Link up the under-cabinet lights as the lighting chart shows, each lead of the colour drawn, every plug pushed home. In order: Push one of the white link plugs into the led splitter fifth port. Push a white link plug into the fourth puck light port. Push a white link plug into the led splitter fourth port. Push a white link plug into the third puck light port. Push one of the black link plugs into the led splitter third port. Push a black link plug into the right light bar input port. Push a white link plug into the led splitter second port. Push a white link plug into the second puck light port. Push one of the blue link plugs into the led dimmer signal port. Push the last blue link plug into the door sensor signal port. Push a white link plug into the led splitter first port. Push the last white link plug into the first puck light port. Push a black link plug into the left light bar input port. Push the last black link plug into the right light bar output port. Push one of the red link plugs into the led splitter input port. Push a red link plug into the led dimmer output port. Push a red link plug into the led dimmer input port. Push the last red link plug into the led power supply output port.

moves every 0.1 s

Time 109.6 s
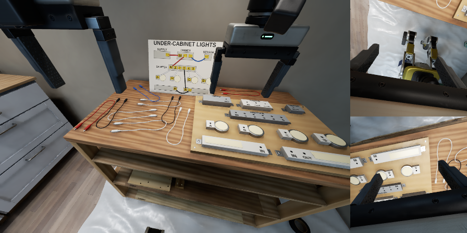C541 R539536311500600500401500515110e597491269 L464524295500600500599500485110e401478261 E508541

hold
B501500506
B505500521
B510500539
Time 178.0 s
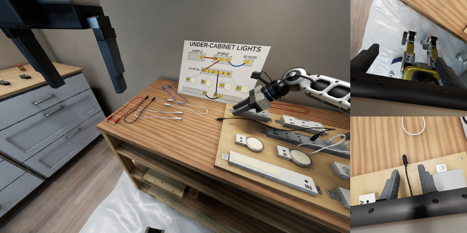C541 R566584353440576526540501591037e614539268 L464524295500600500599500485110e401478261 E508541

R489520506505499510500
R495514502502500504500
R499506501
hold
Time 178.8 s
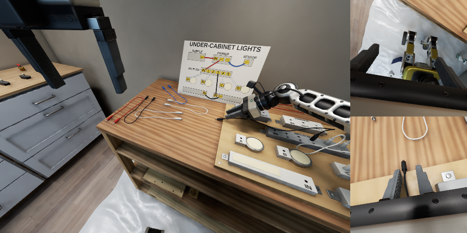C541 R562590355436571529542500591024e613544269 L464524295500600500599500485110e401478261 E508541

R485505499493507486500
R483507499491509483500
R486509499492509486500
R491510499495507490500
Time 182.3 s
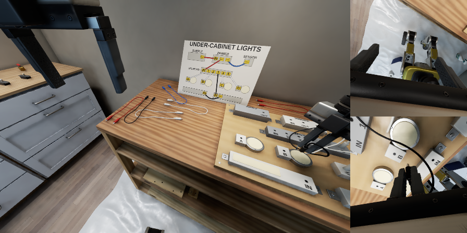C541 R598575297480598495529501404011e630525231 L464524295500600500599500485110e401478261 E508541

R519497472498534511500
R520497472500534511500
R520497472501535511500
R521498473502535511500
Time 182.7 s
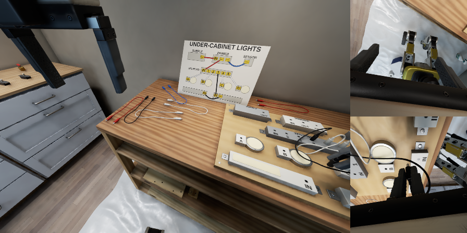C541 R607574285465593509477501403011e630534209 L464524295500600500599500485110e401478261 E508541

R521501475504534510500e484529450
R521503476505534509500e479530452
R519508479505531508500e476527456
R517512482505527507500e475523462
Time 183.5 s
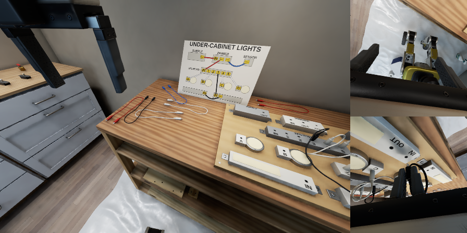C541 R619582271466583545420500440011e614552179 L464524295500600500599500485110e401478261 E508541

R500506500
R500502500
hold
hold
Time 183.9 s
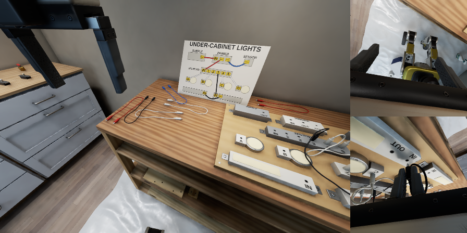C541 R619584271466583545420500440011e614552179 L464524295500600500599500485110e401478261 E508541

hold
hold
hold
R500501500501501500500
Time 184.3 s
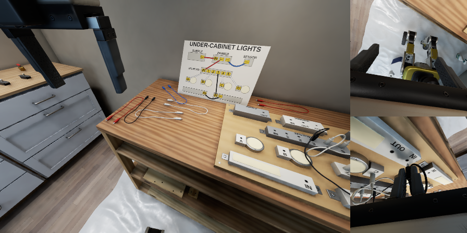C541 R619584271466583545420500440011e614552179 L464524295500600500599500485110e401478261 E508541

R500502500
R500504500
R500505500
R500506500
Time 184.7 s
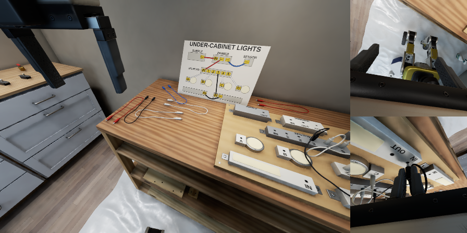C541 R619586271467582546419500441011e614552178 L464524295500600500599500485110e401478261 E508541

R500507500
R500509499
R500511499500500500500
R500511499
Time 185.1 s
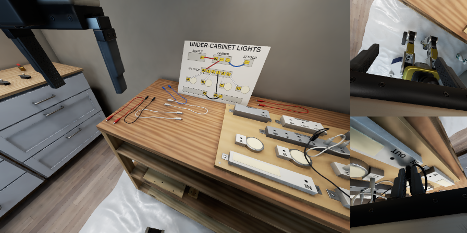C541 R620588271467582547419501441011e613552178 L464524295500600500599500485110e401478261 E508541

R500512499e499504500
hold
hold
hold
R500504499
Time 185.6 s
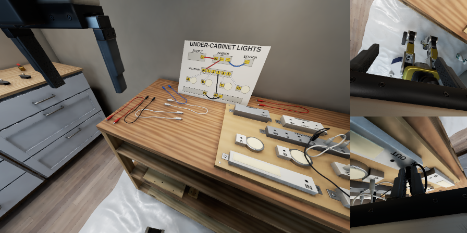C541 R620588271467581547419501441011e613553178 L464524295500600500599500485110e401478261 E508541

R500501499498500500515
hold
R500500500
hold
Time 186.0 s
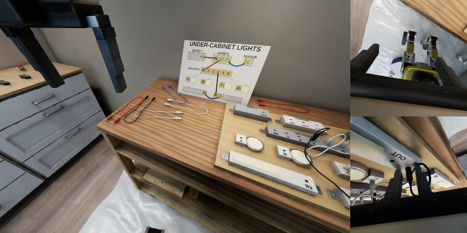C541 R619588271466582546419500441026e613553178 L464524295500600500599500485110e401478261 E508541

hold
hold
R501496498
R503491496
R505483492
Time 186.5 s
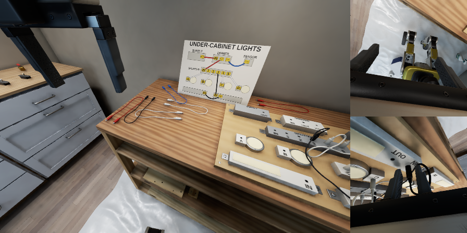C541 R620586270467582546419500441026e613552178 L464524295500600500599500485110e401478261 E508541

R507477489e498500498
R508471488501499500500e499500500
R507468488501497501500e502499502
R500464490502491502500e506496506
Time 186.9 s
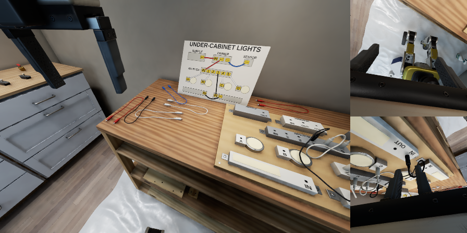C541 R623575265465582546420501439026e613552177 L464524295500600500599500485110e401478261 E508541

R491461494503485503500e511494512
R479459504504478505500e517490520
R469461514504474506500e522485528
R463466525503474505500e525480537
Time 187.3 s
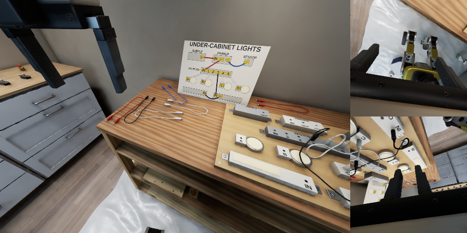C541 R615558266448577537442500419026e619548185 L464524295500600500599500485110e401478261 E508541

R460472534502477503500e524478541
R459479541501478502500
R460485544500478500500
R463490544499475498500
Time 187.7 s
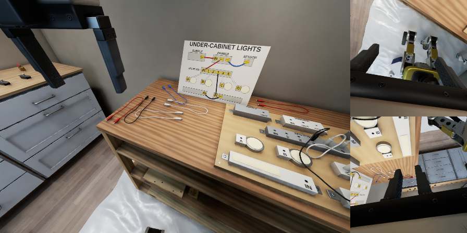C541 R598548282436575518473500404026e629536206 L464524295500600500599500485110e401478261 E508541

R466494543500472495500
R470497540501469492500
R475499536501468489500
R480500532503467486500e482471562
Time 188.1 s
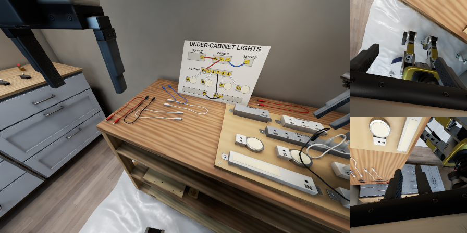C541 R585546299444582490518500402026e629521236 L464524295500600500599500485110e401478261 E508541

R483500530506467484500e477473555
R486501530509468483500
R487502530511469483500
R488502530513470484500
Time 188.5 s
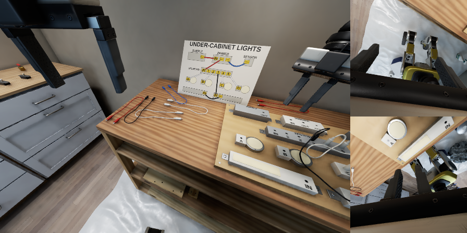C541 R578547312473594479562500421026e618511258 L464524295500600500599500485110e401478261 E508541

R488502531515470486500
R487502533518470487500
R486502536520471488500
R484501537522472490500
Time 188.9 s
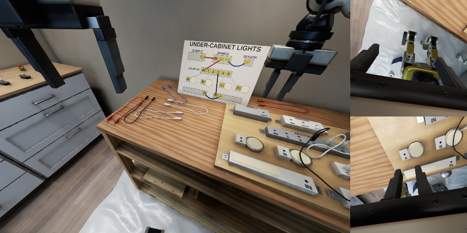C541 R573547326499600498590500456026e610507267 L464524295500600500599500485110e401478261 E508541

R483501539523472492500e493497506
R482502540524473495500e498500502
R481502541525473497500
R480502541526473500500
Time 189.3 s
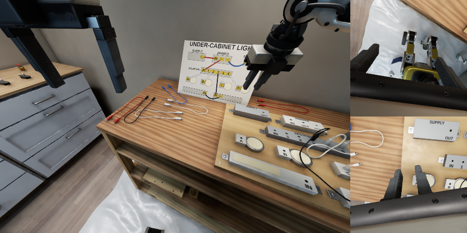C541 R565548343502595533600500495026e608507269 L464524295500600500599500485110e401478261 E508541

R479502541526472502500
R479503541524472505500
R479504541522471508500
R480506540519470509500
